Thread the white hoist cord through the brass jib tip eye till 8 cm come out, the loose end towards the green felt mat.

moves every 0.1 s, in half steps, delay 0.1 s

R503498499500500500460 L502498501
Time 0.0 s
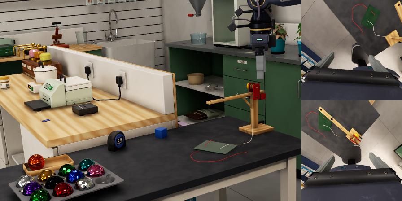C513 R602565683500600500528500596110e674506712 L582571605500600500528500596110e653504574

R499506494500496500460
R492518486500488500460
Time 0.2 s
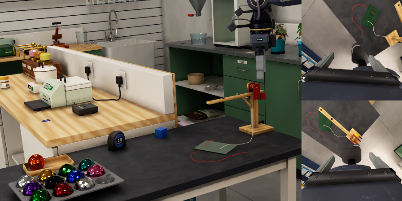C513 R601565683500600500527500596103e674506712 L582571605500600500528500596110e653504574

R482532475500478500460
R474546465500470500460
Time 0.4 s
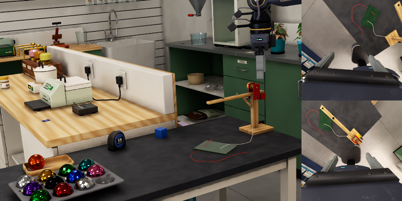C513 R600567681500600500523500597082e673506712 L582571605500600500528500596110e653504574

R471552459500468500460
R469556455499466502470
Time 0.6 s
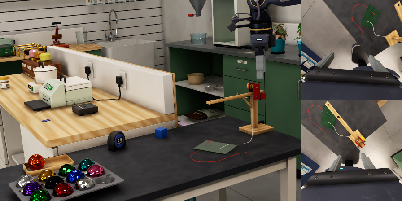C513 R596574676501600500509500600046e666509710 L582571605500600500528500596110e653504574

R470554458499464502500
R470556458500464500500
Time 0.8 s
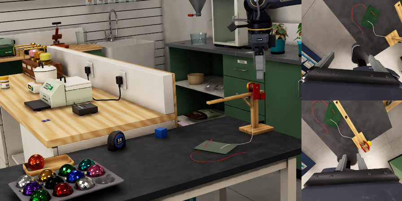C513 R593580672500600500496500600030e661511708 L582571605500600500528500596110e653504574

R468554457500464500500
R470552458499464502500
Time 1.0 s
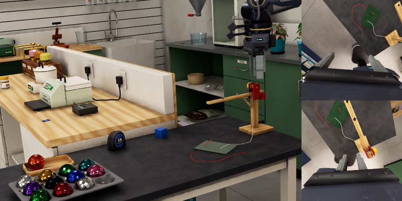C513 R589586667501600500483500598030e656515706 L582571605500600500528500596110e653504574

R471560459499466502500
R471568459499466502500
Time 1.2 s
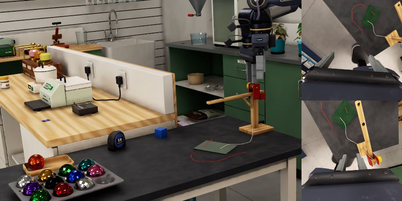C513 R585592663500600500470500595030e651518703 L582571605500600500528500596110e653504574

R474578465500472500500
R481590474500480500500
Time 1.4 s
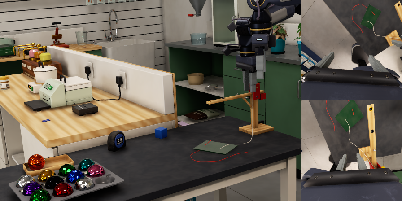C513 R582600659501600500460500592030e646522701 L582571605500600500528500596110e653504574

R488598481499488502500
R491596488499492502500
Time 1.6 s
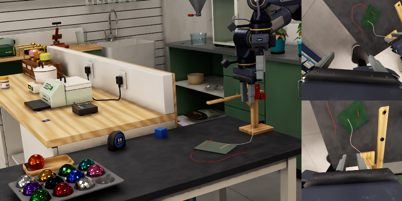C513 R581611656501600500455500589030e641526699 L582571605500600500528500596110e653504574

R493588489499494502500
R494572491501496503500
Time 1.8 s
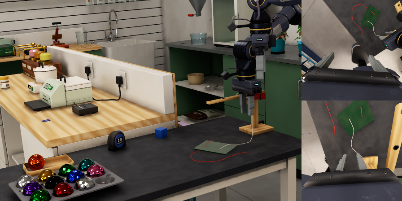C513 R580621655500600500453500588030e638531697 L582571605500600500528500596110e653504574

R497552493
R500536496500498500500
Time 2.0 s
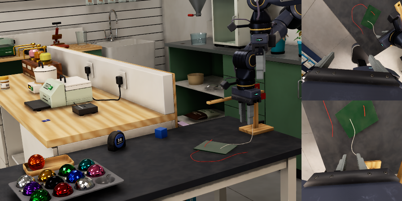C513 R579627654500600500452500588030e636533696 L582571605500600500528500596110e653504574

R500520500
R499508502
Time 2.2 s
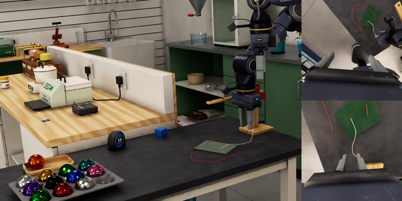C513 R579630654500600500452500588030e635535696 L582571605500600500528500596110e653504574

R502502501
hold
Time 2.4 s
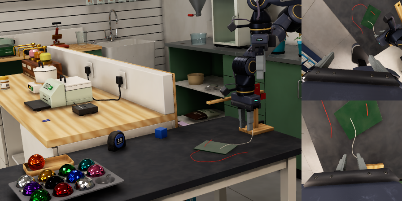C513 R579630654500600500452500588030e634535695 L582571605500600500528500596110e653504574

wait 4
R503498502
hold
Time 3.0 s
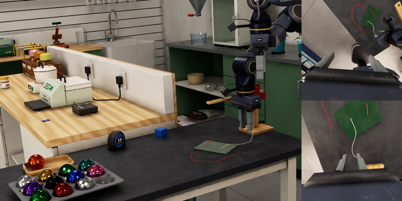C513 R579630654500600500452500588030e635535695 L582571605500600500528500596110e653504574

R503498502
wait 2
R502522501500498500500
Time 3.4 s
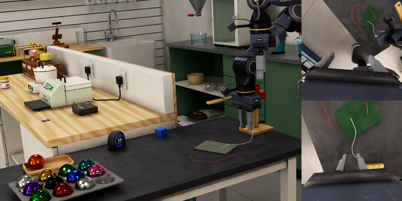C513 R579630654500600500452500588030e635535696 L582571605500600500528500596110e653504574

R500544500e482528503
R499552502e480532502
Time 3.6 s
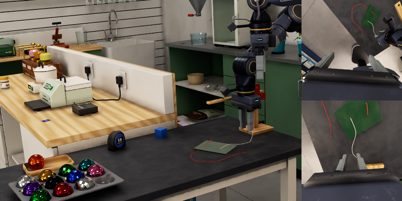C513 R579633654500600500451500587030e633537696 L582571605500600500528500596110e653504574

R499544502499500502500
R502534501
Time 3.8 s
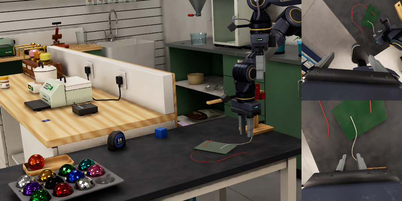C513 R578638654500600500451500587030e631540695 L582571605500600500528500596110e653504574

R502522501 L504498500
R501512503
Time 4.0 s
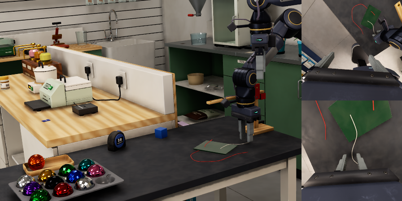C513 R578642654500600500451500587030e630541695 L582571605500600500528500596110e653504574

R502508501
hold
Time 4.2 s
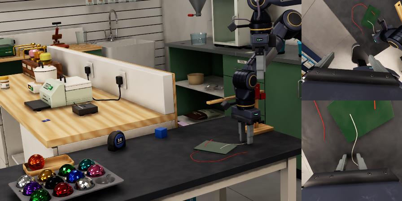C513 R578643654500600500451500587030e630542695 L582571605500600500528500596110e654504573

hold
hold
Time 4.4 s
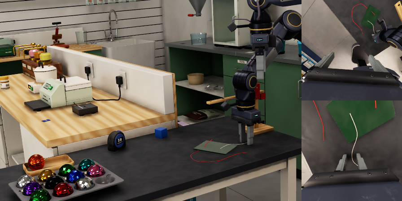C513 R578643654500600500451500587030e630542695 L582571605500600500528500596110e654504573

R502500501
R502504501
hold
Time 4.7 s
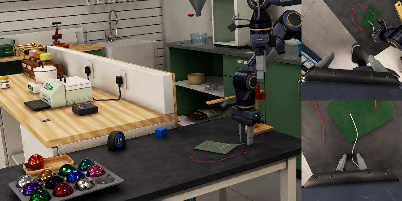C513 R578644654500600500451500587030e630542695 L582571605500600500528500596110e654504573

hold
R502502501500500500470
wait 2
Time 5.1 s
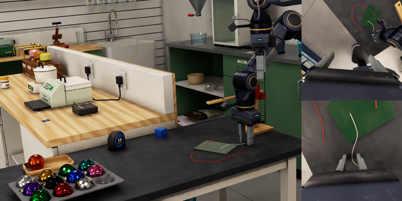C513 R578644654500600500451500587030e630542695 L582571605500600500528500596110e653504574

hold
hold
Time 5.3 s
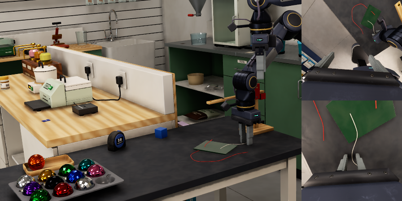C513 R578644654500600500451500587011e630542695 L582571605500600500528500596110e653504574

hold
R501492503500502500500
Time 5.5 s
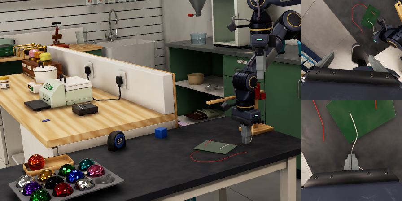C513 R578644654500600500451500587000e630542695 L582571605500600500528500596110e653504574

R498474503499506502500
R493444503498510503500
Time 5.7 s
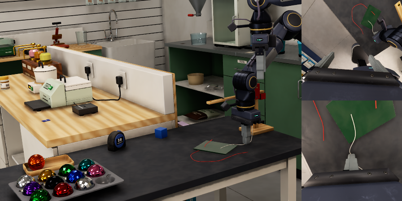C513 R578643654500600500452500588000e631541695 L582571605500600500528500596110e653504574

R491414504497516505500
R486396503496520507500
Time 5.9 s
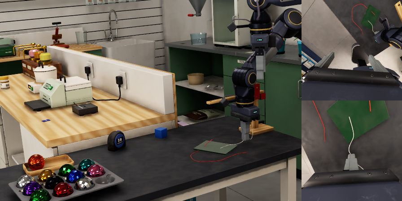C513 R577636654498600499456500590000e633537696 L582571605500600500528500596110e654504573

R483392504495520504500
R483394504495522504500
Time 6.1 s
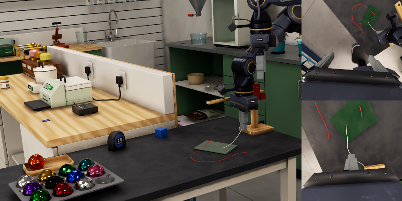C513 R575625655496600498463500593000e637532697 L582571605500600500528500596110e654504573

R481400505496526507500
R478410505495530509500
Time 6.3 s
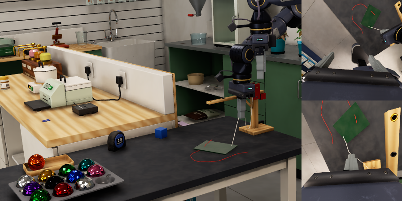C513 R573614655494600496470502595000e640528697 L582571605500600500528500596110e654504574

R475426506494532510500
R472440507494534510500
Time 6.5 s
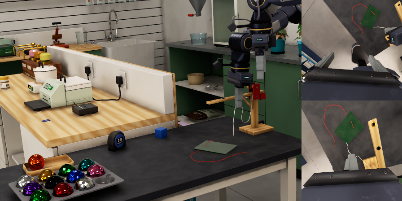C513 R571605656490599495482503598000e642525697 L582571605500600500528500596110e654504574

R472448507494534510500
R471446508494536510500
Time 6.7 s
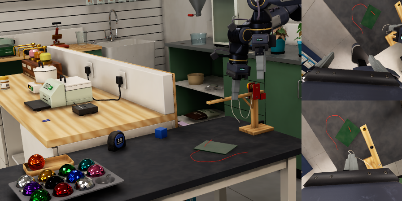C513 R568601656487599495491504599000e643525697 L582571605500600500528500596110e654504574

R474446508494536510500
R477452507493532507500
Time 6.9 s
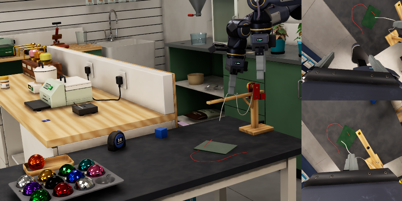C513 R564594657482598495507507600000e644523696 L582571605500600500528500596110e654504574

R480458506495526509500
R483466504496520507500
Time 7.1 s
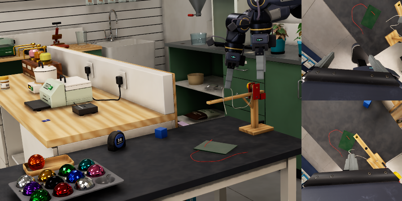C513 R562589658479598494518509598000e645522695 L582571605500600500528500596110e654504574

R489476503497514505500
R492484505498510503500
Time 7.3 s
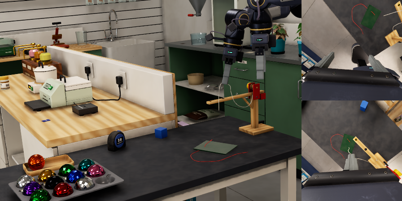C513 R560586658476597495524511596000e645522694 L582571605500600500528500596110e654504574

R498492503499506502500
R501494503
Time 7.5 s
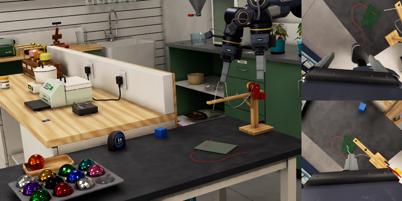C513 R559585658475597495527512596000e645522694 L582571605500600500528500596110e654504574

hold
hold
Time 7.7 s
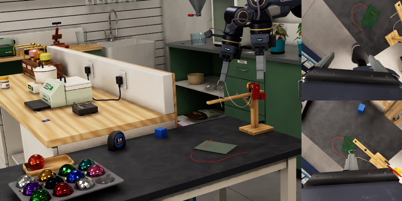C513 R559584658475597495527512595000e645522694 L582571605500600500528500596110e654504574

hold
hold
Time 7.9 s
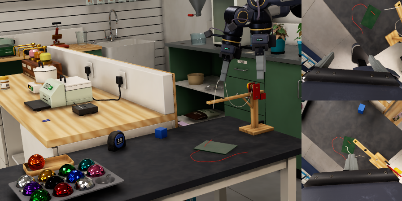C513 R559584658475597495527512595000e645522694 L582571605500600500528500596110e654504574

hold
hold
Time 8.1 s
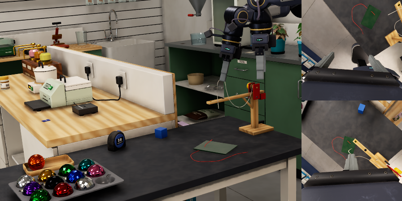C513 R559584658475597495527512595000e645522694 L582571605500600500528500596110e654504574

hold
hold
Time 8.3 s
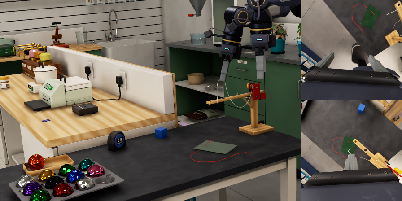C513 R559584658475597495527512595000e645522694 L582571605500600500528500596110e654504574

hold
hold
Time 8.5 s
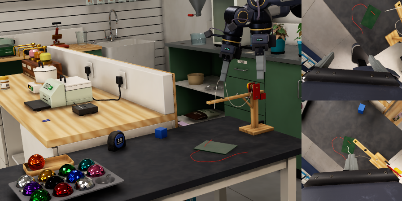C513 R559584658475597495527512595000e645522694 L582571605500600500528500596110e654504574

hold
hold
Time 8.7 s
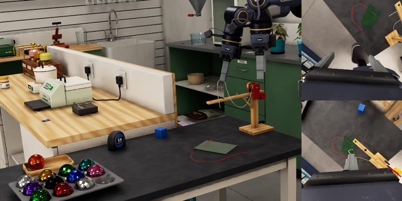C513 R559584658475597495527512595000e645522694 L582571605500600500528500596110e654504574

hold
hold
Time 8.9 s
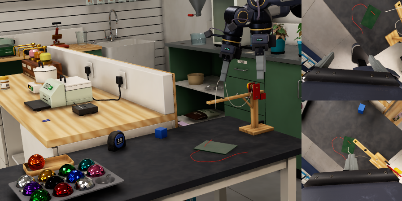C513 R559584658475597495527512595000e645522694 L582571605500600500528500596110e654504574

hold
hold
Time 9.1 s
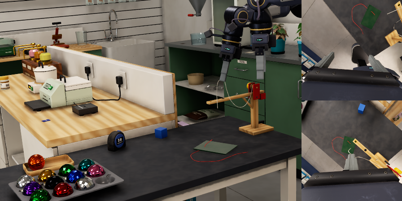C513 R559584658475597495527512595000e645522694 L582571605500600500528500596110e654504574

hold
hold
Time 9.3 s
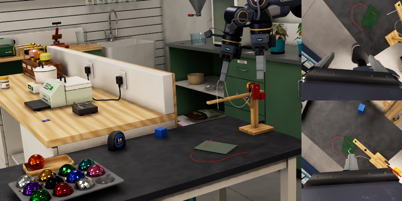C513 R559584658475597495527512595000e645522694 L582571605500600500528500596110e654504574

hold
hold
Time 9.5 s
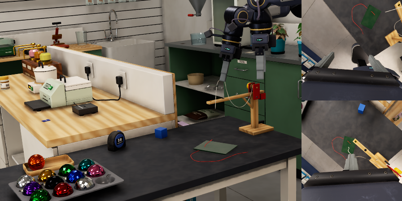C513 R559584658475597495527512595000e645522694 L582571605500600500528500596110e654504574

hold
hold
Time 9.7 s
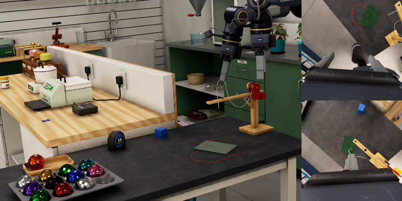C513 R559584658475597495527512595000e645522694 L582571605500600500528500596110e654504574

hold
hold
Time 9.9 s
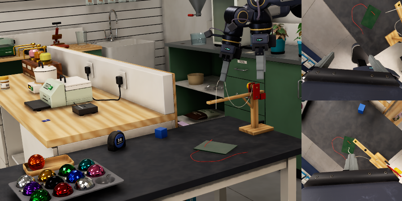C513 R559584658475597495527512595000e645522694 L582571605500600500528500596110e654504574

hold
hold
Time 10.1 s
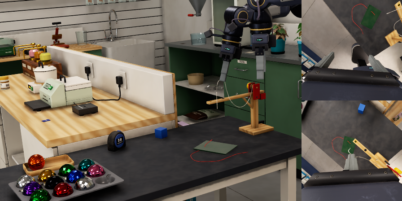C513 R559584658475597495527512595000e645522694 L582571605500600500528500596110e654504574

hold
hold
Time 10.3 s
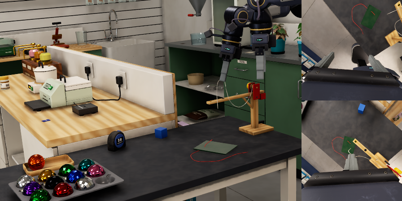C513 R559584658475597495527512595000e645522694 L582571605500600500528500596110e654504574

hold
hold
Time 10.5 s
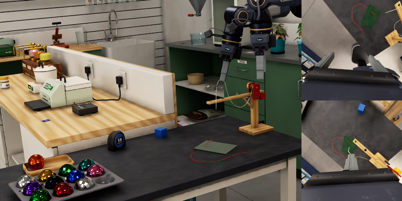C513 R559584658475597495527512595000e645522694 L582571605500600500528500596110e654504574

hold
hold
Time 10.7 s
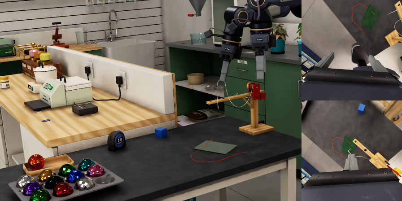C513 R559584658475597495527512595000e645522694 L582571605500600500528500596110e654504574

hold
hold
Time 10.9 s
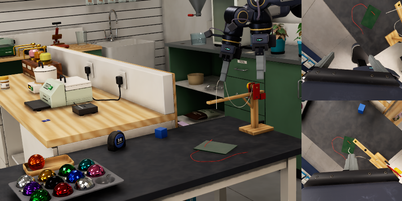C513 R559584658475597495527512595000e645522694 L582571605500600500528500596110e654504574

hold
hold
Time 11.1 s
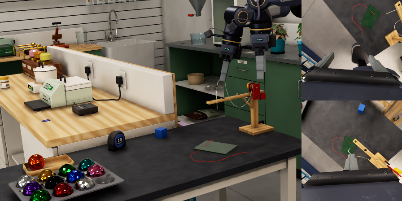C513 R559584658475597495527512595000e645522694 L582571605500600500528500596110e654504574

hold
hold
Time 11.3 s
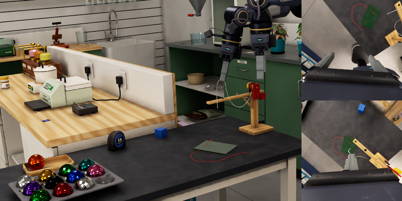C513 R559584658475597495527512595000e645522694 L582571605500600500528500596110e654504574

hold
hold
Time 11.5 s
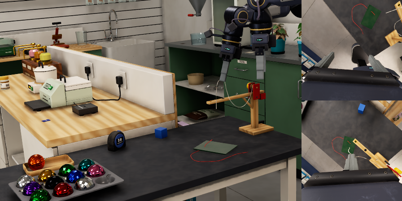C513 R559584658475597495527512595000e645522694 L582571605500600500528500596110e654504574

hold
hold
